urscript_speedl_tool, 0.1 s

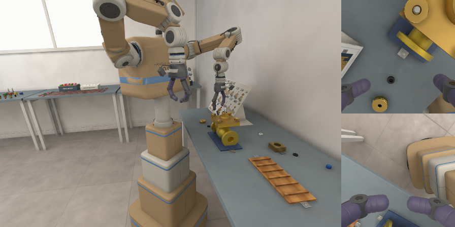R 23 188 657, 0 100 0, -61 0 79, 18, tips 0 -18 131, 0 17 131. L 283 331 1021, 0 100 0, -70 0 -71, 74, tips 0 50 146, 0 -40 143. Base. Camera 504, -2 34 94, 100 5 0

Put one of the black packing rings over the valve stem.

speedl(in_tool([0.000, 0.000, 0.000, 0.00, 0.00, 0.00]), a=5) # right
rq_move(218) # right
set_thumb([0.000, 0.000, 0.000]) # right
set_index([0.000, 0.000, 0.000]) # right
speedl(in_tool([-0.153, -0.045, 0.175, 0.01, 0.00, -0.07]), a=5) # left
rq_move(141) # left
set_thumb([0.000, -0.024, -0.025]) # left
set_index([0.000, 0.037, -0.011]) # left
set_base([0.000, 0.000, 0.00])
